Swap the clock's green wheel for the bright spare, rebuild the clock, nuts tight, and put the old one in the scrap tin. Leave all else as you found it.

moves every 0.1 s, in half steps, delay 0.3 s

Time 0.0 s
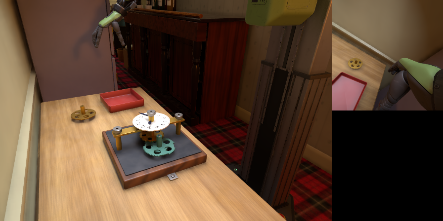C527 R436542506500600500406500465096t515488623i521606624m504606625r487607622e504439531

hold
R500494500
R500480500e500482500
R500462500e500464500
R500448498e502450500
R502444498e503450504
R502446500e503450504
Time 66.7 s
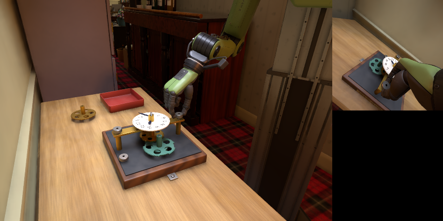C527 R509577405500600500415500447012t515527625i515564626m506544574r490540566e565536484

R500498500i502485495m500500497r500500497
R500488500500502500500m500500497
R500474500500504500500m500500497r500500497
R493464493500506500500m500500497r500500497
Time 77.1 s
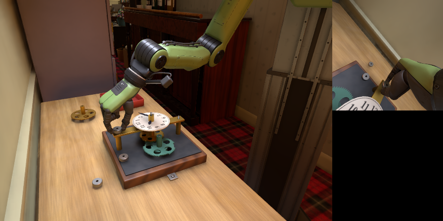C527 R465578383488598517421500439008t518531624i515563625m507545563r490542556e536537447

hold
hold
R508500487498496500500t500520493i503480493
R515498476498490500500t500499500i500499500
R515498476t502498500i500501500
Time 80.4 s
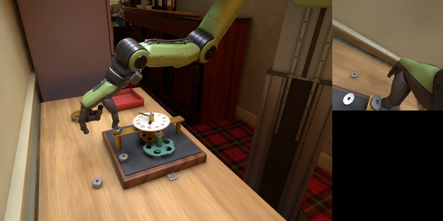C527 R452578383500600501403501474039t508510624i515585625m506543574r490540566e528532442

R525502493500496500500t510492500
R521500507500498500500t504492500
R516498514500502500500t497494500
R507500521500504500500t494495500
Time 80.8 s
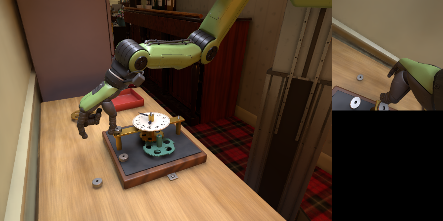C527 R454577377500600500405500468033t518517625i515585625m506543574r490540566e529532439

R501502526500508500500t492497500
R492502529500510500500t490497499
R486502528502510500500t488501499
R479500522500506500500t489505499
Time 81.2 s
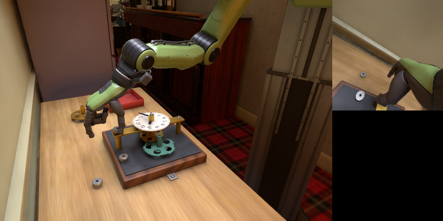C527 R458577379500600500405500469040t523509625i515585625m506543574r490540566e531534442

R475500509500504500500t493508500
R479500493500502500500t499505500
R486498482500498500500t503502501
R493498477500494500500t505500501
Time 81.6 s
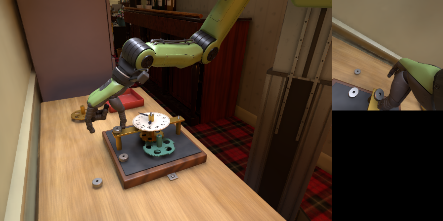C527 R456577385500600500403500475045t512504624i515585625m506543574r490540566e530534445

R499498474500492500500t507500501
R508498473498492500500t510500501
R514498472498492500500t513500501
R521498476498494500500t518499501
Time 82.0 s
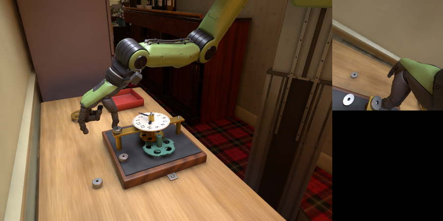C527 R452578382500600500403500474042t508508624i515585625m506543574r490540566e528532442

R525498481498496500500
R525498493t526494503
R524496503t531490503
R520496515498510498500t532485503
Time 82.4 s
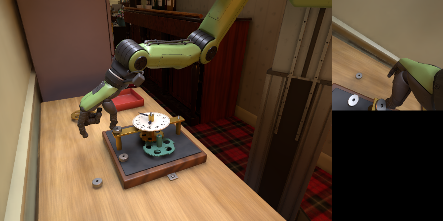C527 R454578379500600501405500467035t497514622i515585625m506543574r490540566e529532439

R516498520498512498500t532481503
R522498519t530476503
R530498514t529472502
R529500508t530469501
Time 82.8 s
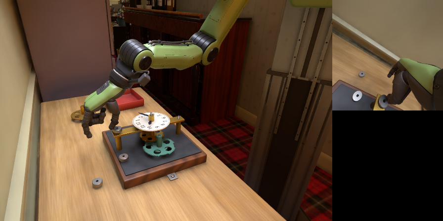C527 R456578379499600501406500466024t499525621i515585625m506543574r490540566e531534441

Rt532473499
Rt502498499
R495502507t488509501
R497502510t486512502
